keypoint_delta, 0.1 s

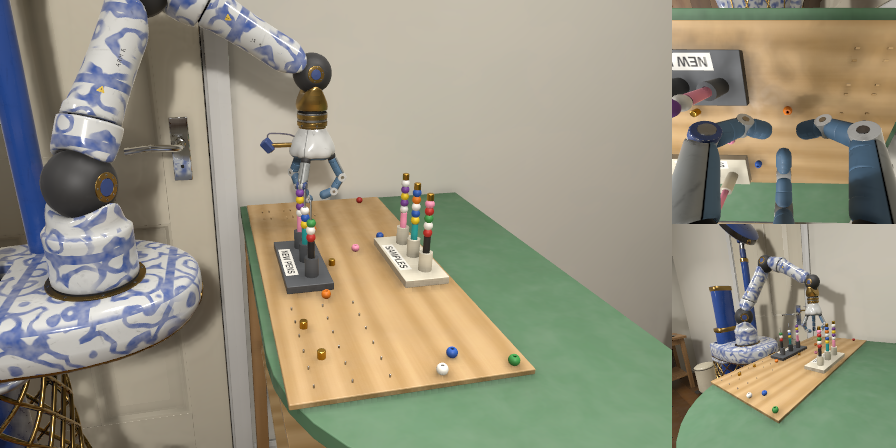R -46 359 1037, -1 100 -1, 29 2 96, 30, tips 0 -23 133, 20 12 132, -20 11 133. Base. Camera 446, 0 37 93, 100 -1 0

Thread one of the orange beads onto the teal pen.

R499540504504500506502499497t500501500i500500500m500500500 B500500500
